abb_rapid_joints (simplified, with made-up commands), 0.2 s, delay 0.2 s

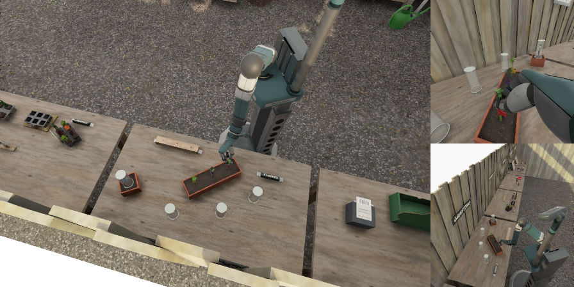R joints -49 50 130 -56 58, 368 405 147, -7 69 -72, 99 11 0, 0, tips 15 41 125, 16 54 126, 7 45 65. Torso joints 818. Base. Camera 614 871 1376, -15 -43 -89, -96 28 2
MoveAbsJ [-48.6,50.0,130.4,-55.5,57.9], v10, fine, tool0;
g_MoveTo 0.0;
Set_thumb [15.3,40.5,124.5];
Set_index [16.2,54.2,125.7];
Set_middle [6.6,44.8,64.5];
Set_torso [818.0];
Set_base [0.0,0.0,0.0];

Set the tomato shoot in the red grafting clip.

MoveAbsJ [-48.8,52.2,129.4,-56.6,57.9], v50, fine, tool0;
Set_thumb [16.2,47.8,122.3];
Set_index [17.2,46.6,123.2];
Set_middle [6.6,44.7,64.4];
Set_base [-0.1,0.0,0.0];
